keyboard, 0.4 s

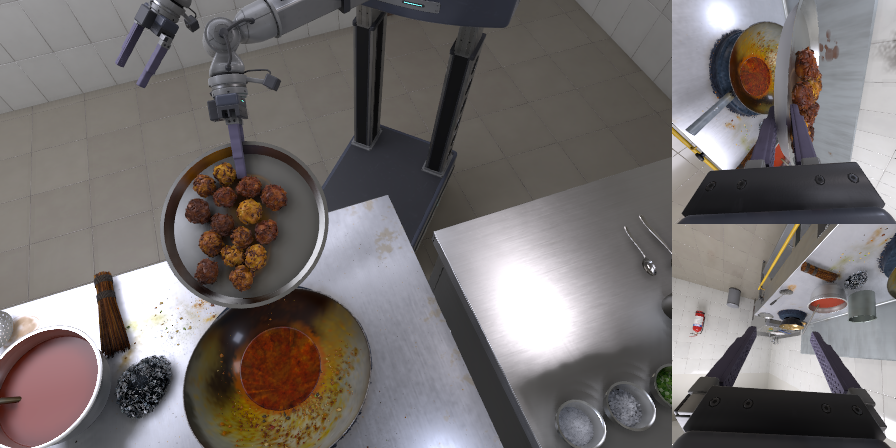R -469 664 760, -60 57 -56, 68 0 -73, 80. L -203 676 493, 10 62 -78, 5 -78 -62, 17. Camera 1903, -4 87 49, 100 4 0

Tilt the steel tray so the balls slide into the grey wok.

L> d2 f32 s14 i11 j2 x17
